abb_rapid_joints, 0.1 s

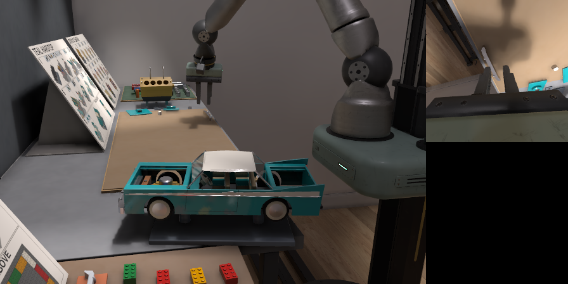R joints 50 26 12 113 -32 36 -93, 391 -360 74, -2 -27 -96, 98 -20 4, 22. Torso joints 457. Base. Camera 581 886 323, -17 -94 -30, -98 17 0
MoveAbsJ [49.9,26.0,12.0,113.1,-31.7,36.0,-92.8], vmax, fine, tool0;
g_MoveTo 21.6;
Set_torso [457.2];
Set_base [0.0,0.0,0.0];

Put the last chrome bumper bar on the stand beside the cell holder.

MoveAbsJ [52.1,26.9,11.1,114.5,-37.7,31.2,-100.5], vmax, fine, tool0;
Set_base [0.0,0.1,0.0];
